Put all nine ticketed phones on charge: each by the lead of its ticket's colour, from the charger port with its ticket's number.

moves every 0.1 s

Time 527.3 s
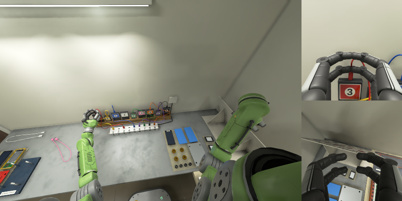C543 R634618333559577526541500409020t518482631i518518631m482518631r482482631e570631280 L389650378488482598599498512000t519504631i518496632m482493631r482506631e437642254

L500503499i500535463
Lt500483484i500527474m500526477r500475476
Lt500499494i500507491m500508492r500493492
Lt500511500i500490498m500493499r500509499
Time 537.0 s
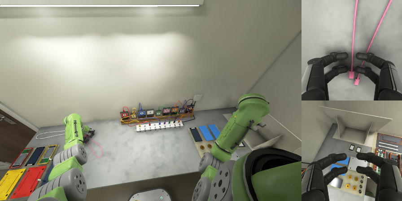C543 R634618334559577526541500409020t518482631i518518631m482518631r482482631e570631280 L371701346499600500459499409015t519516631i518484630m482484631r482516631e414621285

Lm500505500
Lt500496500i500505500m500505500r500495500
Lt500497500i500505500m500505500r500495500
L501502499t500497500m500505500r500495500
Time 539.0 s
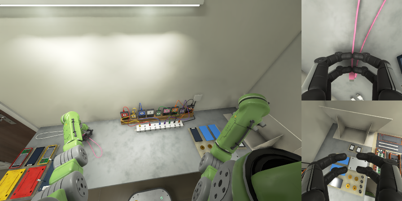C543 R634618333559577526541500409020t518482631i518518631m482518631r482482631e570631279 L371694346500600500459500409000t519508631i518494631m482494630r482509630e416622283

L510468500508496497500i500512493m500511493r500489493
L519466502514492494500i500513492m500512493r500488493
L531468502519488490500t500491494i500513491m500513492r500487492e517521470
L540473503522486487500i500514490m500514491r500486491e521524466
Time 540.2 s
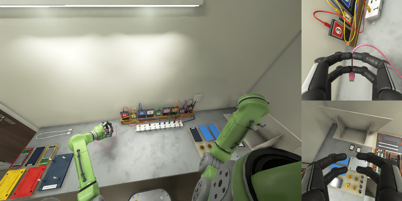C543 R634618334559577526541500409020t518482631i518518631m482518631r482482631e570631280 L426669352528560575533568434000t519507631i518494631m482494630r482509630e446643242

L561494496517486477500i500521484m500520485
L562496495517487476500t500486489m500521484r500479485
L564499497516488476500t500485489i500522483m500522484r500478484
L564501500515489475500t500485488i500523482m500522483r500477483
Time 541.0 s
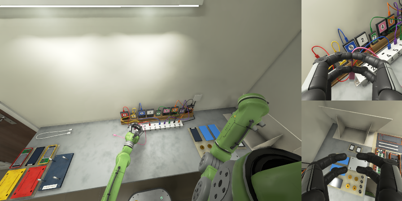C543 R634618334559577526541500409020t518482631i518518631m482518631r482482631e570631280 L478667357521508598587544478000t519506631i518494631m482494630r482509630e448646221

L565502516510489478500t500483486i500526478r500474480
L566502516509488478500t500482486i500527478m500526479
L561505519507485479500t500482485i500527477m500527478r500473478
L553507523505484480500t500481485i500528476m500527477
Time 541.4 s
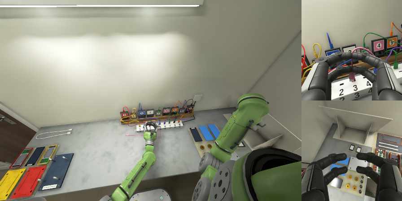C543 R634618334559577526541500409020t518482631i518518631m482518631r482482631e570631280 L503669365501492600599517500000t519506631i518494631m482494631r482509631e455649242

L536509525502484483500t500481484i500528475m500528476r500472477
L517511525500487487500m500528475r500471476
L504512519499492493500t500480483i500529474m500529475r500471475
L498511511i500530473m500529474r500470475
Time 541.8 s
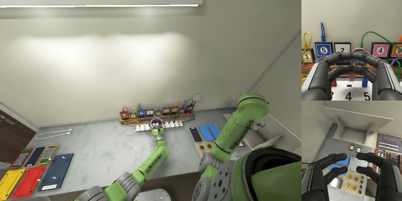C544 R634618333559577526541500409020t518482631i518518631m482518631r482482631e569631279 L510674374485491598599502515000t519506631i518494631m482494631r482509631e473642261

L497507503t500479482i500530472m500530473r500470474
Lt500482485i500527477m500526478r500473478
Lt500485489i500522483m500522484r500478484
Lt500487491i500520486m500519487r500481487
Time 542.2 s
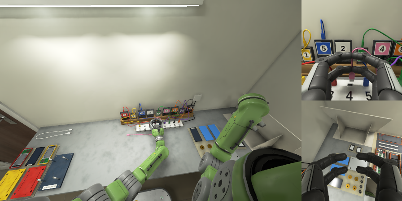C543 R634618334559577526541500409020t518482631i518518631m482518631r482482631e570631280 L510675375485492599599502515000t519506631i518494631m482494631r482508631e475641263

hold
L499501499
L497503499500501500500m500519486
L497504498
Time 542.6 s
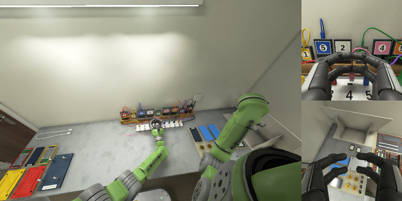C543 R634618334559577526541500409020t518482631i518518631m482518631r482482631e569631280 L509676375486492599599502515000t519507631i518494631m482494631r482508631e475641263

L497504497500502500500
L498503498
L498504498
L499504499
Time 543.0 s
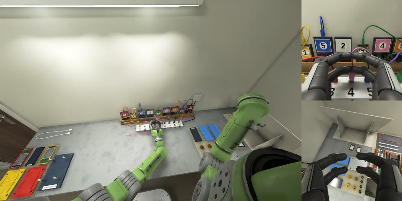C543 R634618334559577526541500409020t518482631i518518631m482518631r482482631e570631280 L509678374487492599599502513000t519507631i518494631m482494631r482508631e475641263

L499504499
L499504497
L498506495t500485489i500522483m500522484r500478484
L498509495t500483486i500525479m500525480r500475481
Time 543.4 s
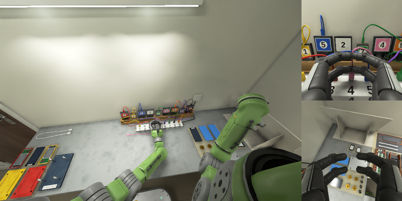C543 R634618334559577526541500409020t518482631i518518631m482518631r482482631e570631280 L509679374487492599599502513000t519506631i518494631m482494631r482508631e475641264

L498510496t500480484i500528475m500528476r500472477
L497512496t500478481i500531471m500531471r500469472
L497514496t500476479i500533467m500533467r500467468
L496514496t500475477i500535464m500535464r500466465
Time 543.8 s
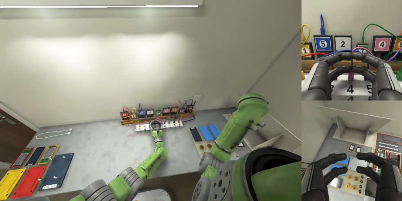C543 R634618334559577526541500409020t518482631i518518631m482518631r482482631e570631281 L509680375487491599599501513000t519506631i518494631m482493631r482508631e477640267

hold
hold
L498507497r500465465
L498504497i500535463
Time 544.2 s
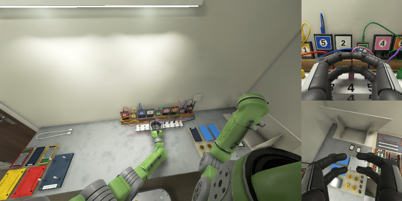C543 R634618334559577526541500409020t518482631i518518631m482518631r482482631e570631281 L509681375487491599599501513000t519506631i518494631m482493631r482508631e477640267

L499502497
L500499498
L500498498
L500497497
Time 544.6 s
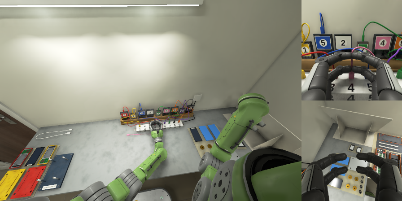C543 R634618334559577526541500409020t518482631i518518631m482518631r482482631e570631280 L509680374487492599599502513000t519506631i518494631m482493631r482508631e476641264

hold
L500497498m500535463
hold
hold
Rt500502499i500498499m500498499r500502499 L500498498
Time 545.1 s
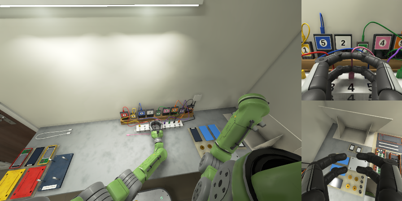C544 R634618333559577526541500409020t518482631i518518631m482518631r482482631e570631279 L509680373487492599599502513000t519506631i518494631m482493632r482508631e475641263

Rt500504498i500494497m500494497r500506497 L500499498i500535464m500535464r500466465
Rt500501499i500498499m500498499r500502499 Lt499483484i500527475m500527475r500473476
Rt500499501i500500501m500500501r500500501 Lt499498494i500508491m500508491r500491491
Lt500510499i500491499m500492499r500507499
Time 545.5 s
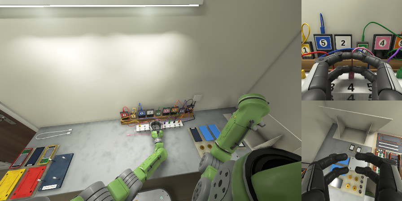C543 R634618333559577526541500409015t518484630i518515630m482515630r482485630e570631279 L509680374487492599599502513000t518507631i518494631m482493631r482508631e476641264

Lt500511500i500488500m500489499r500510499
Rr500499500 Lt500511501i500486501m500488500r500511500
Rm500501500 Lt500504501i500493501m500494501r500506501
Li500499500r500501500
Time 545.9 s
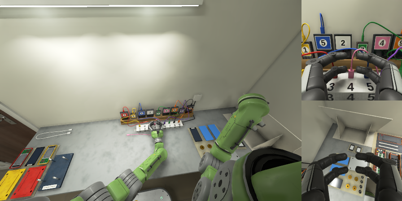C543 R634618334559577526541500409017t518483631i518516631m482516631r482484631e569631280 L509680374487492599599502513020t518518631i518482630m482482630r482518630e476641264

L499499498i500500501r500501500
L500497489
L500495478i500499500
L495489465500496499500t500501500
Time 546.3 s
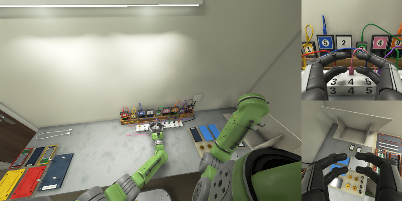C544 R634618333559577526541500409017t518483631i518516631m482517631r482483630e569631279 L509679368487493599599502514020t518517631i518482631m482482631r482518630e473643259

R498497498 L489481457501492497500
R493490500503500499500 L478473456501488495500
R486482503505500498500 L468467461501485494500
R473476507508500497500 L460463468500484494500
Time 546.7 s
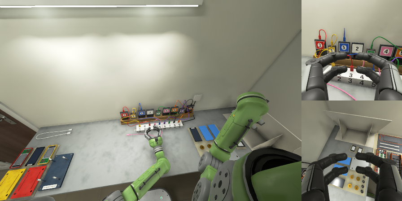C543 R630613335560574529541503409017t518483631i518516631m482517631r482483630e569631281 L499668352470494595595495530021t518518631i518482631m482482631r482518630e463647246

R460475511511499497500 L455461473498483494500
R447485514511499499500 L453460477497483494500
R440497515510499502500 L452460479497484494500
R438508515508498504500 L452460481496484494500
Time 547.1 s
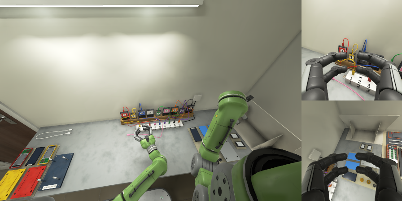C543 R612608340560569540542515410017t518483631i518516631m482517631r482483630e560632280 L483654343452501588588490547021t518518631i518482631m482482631r482518630e454648238

R439515514506498506500 L451460482496484494500e489499491
R439519513505498507500 L450460483495484493500e492499493
R439521513505497507500 L450462484495485493500e495497495
R439521512504497507500 L449462484495485493500e498495497
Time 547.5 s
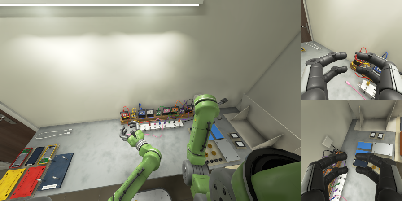C543 R584616347553570548543527414017t518483631i518516631m482517631r482483630e550636276 L460636335435515575573486566021t518518631i518482631m482482631r482518630e450646234

R439522511503497508500 L448463484494485493500e500494500
R439521509503497509500 L446465483494485493500e502494502
R439521508504497510500 L445468483494485492500e504494504
R439520506503497510500 L443472482493486492500e504493506
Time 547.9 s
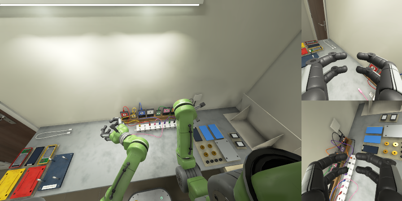C543 R562623351544573553543535417017t518483631i518516631m482517631r482483630e543639272 L441625329426527561560486579021t518518631i518482631m482482631r482518630e450643234

R438520505503497511500e493502498 L442476481493486492500e505494510
R438519503502498512500 L441482480492486491500e504493511
R438520501502498512500 L440487479492486491500e503491513
R438519499501498513500e493503500 L439492478492486491500e500492514
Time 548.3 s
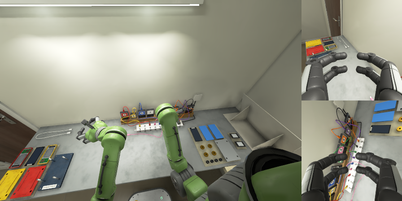C543 R536632352531577556539544419017t518483631i518516631m482517631r482483630e538641271 L418618321421543543543489590021t518518631i518482631m482482631r482518630e451641237

R438519498500498513500 L438495476492487491500
R438518497498499513500 L439496474493488491500
R438518497497500514500 L440498473493489491500
R439519497495501514500 L440499473494490491500
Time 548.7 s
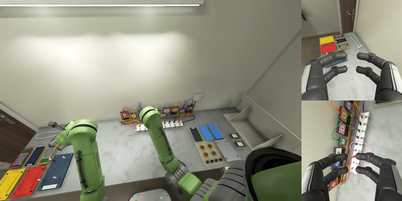C543 R507641351515583554530549418017t518483631i518516631m482517631r482483630e533642271 L390617309423559524525495597021t518518631i518482631m482482631r482518630e449638243

R440521497493501513500 L440500472495491491500
R441525499490502512500 L441500471495492491500
R442528501487503512500 L440500471496493491500
R445533505483505510500 L440500471496493491500
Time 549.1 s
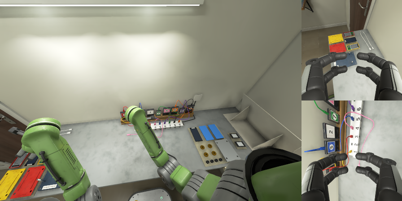C543 R485650350504590543521542411017t518483631i518516631m482517631r482483630e524640277 L369618299428568514516498599021t518518631i518482631m482482631r482518630e441633249

R450538507480506508500 L441500472497494492500
R458545509478506505500 L448499475498496493500
R466550508477506504500 L457499479499497495500
R477548506480506503500 L469499484499498497500
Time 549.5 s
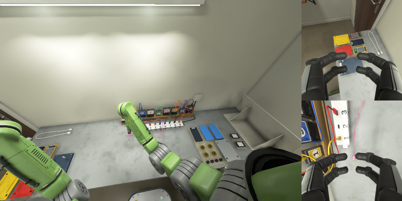C543 R467669352501599514511514402017t518483631i518516631m482517631r482483630e515632289 L349618289436576507511500599021t518518631i518482631m482482631r482518630e429628252

R488542503485505502500 L480499489
R496532501492502502500 L490498493
R501522500
R503511500
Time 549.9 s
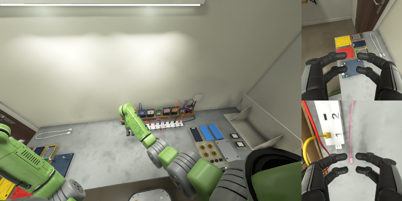C543 R463684353500600500506500400017t518483631i518516631m482517631r482483630e512628293 L343618286437577506510500599021t518518631i518482631m482482631r482518630e425627252

hold
hold
R501500500
hold
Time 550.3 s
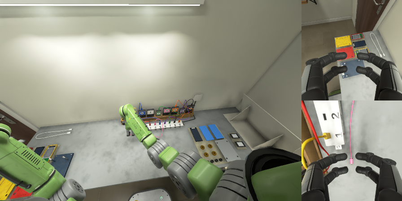C543 R463684353500600500506500400017t518483631i518516631m482517631r482483630e512629293 L343618287436577506510500600021t518518631i518482631m482482631r482518630e425627253

hold
hold
R502499499 L503498499
R503499499 L503498499
hold
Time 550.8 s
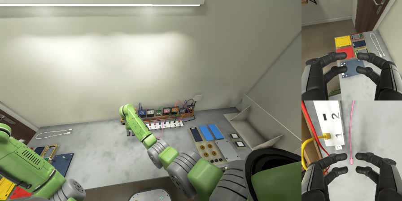C543 R463684353500600500506500400017t518483631i518516631m482517631r482483630e513629293 L343618287436577506510500600021t518518631i518482631m482482631r482518630e425627253

R502499500
hold
hold
R499511498500505500500t500501500m500499500r500501500
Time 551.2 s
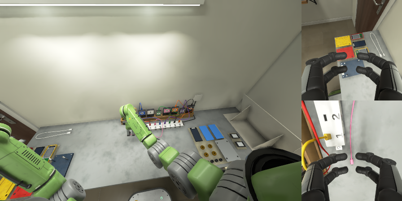C543 R463684353500600500506500400017t518483631i518516631m482517631r482483630e513629293 L343618287436577506510500600021t518518631i518482631m482482631r482518630e425627252

R498522498500509500500
R498528498499510500500
R499525499500508500500
R501521499500505500500
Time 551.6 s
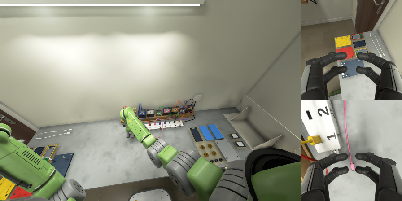C543 R462693353500600499495499400016t518484631i518516631m482516631r482484630e512628294 L343618287436577506510500600021t518518631i518482631m482482631r482518630e425627253

R501516499
R501512499
R501509499
R501506499
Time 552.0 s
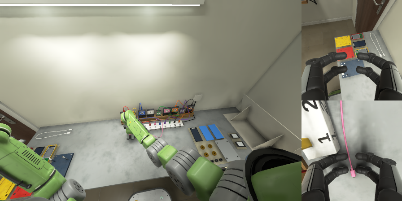C543 R462700353501600499492499400016t518484631i518516631m482516631r482484630e511628294 L343618287436577506510500600021t518518631i518482631m482482631r482518630e425627252

R501504500
hold
R502502499
hold
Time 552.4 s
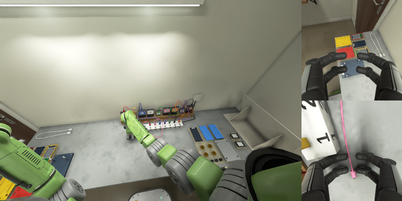C543 R462701353500600500492500400015t518485630i518516630m482516630r482485630e511627295 L343618287436577506510500600021t518518631i518482631m482482631r482518630e425627253

Rt501502500i500497500m500498500r500502500
Rt500504500i500495500m500495500r500504500
Rr500504500 L502499499
Rt500503501i500496501m500496501r500504501
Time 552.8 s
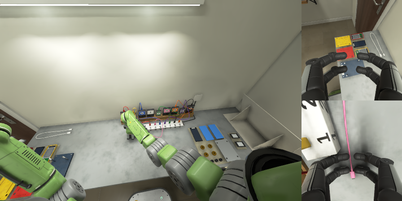C543 R462701353500600500492500400007t518488630i518512630m482512630r482488630e511627295 L343618287436577506510500600021t518518631i518482631m482482631r482518630e425627253

Rt500503501i500496501m500496501r500504501
Ri500496501m500496501r500504501
Rt500504500i500495500m500495500r500505500
Rt500504500i500495500m500495500r500505500
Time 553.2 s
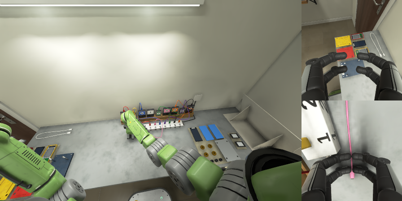C543 R462701354500600500492500400000t518492631i518507631m482508631r482492631e511627295 L343618287436577506510500600021t518518631i518482631m482482631r482518630e425627253

Rt500504500i500495500m500500499r500500499
Rt500505500i500494500r500499500
Rt500504497i500493496m500493496r500507496
hold
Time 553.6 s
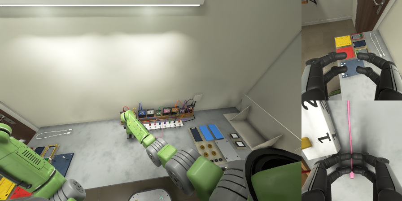C543 R462701354500600500492500400000t518493632i518507632m482508630r482492630e511627295 L343618287436577506510500600021t518518631i518482631m482482631r482518630e425627253

Rt500504496i500492495m500493497
Rm500493497r500508497
Ri500494496m500494497r500507497
hold
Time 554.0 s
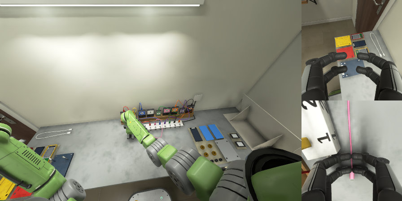C543 R462701354500600500492500400000t518493631i518506631m482508630r482492631e511627295 L343618287436577506510500600021t518518631i518482631m482482631r482518630e425627253

hold
R502500498
R502496498
R502489498i500493496m500493497
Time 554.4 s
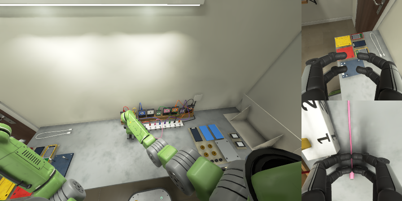C543 R462700353500600499492499400000t518493631i518507631m482508631r482492631e512628294 L343618287436577506510500600021t518518631i518482631m482482631r482518630e425627252

R501482499i500492496m500492496r500508496
R501477499t500505496i500491495r500508495
R502474499501500500500t500506497m500491495r500509495
R503471500509497498500t500507496i500490494m500490494r500510494
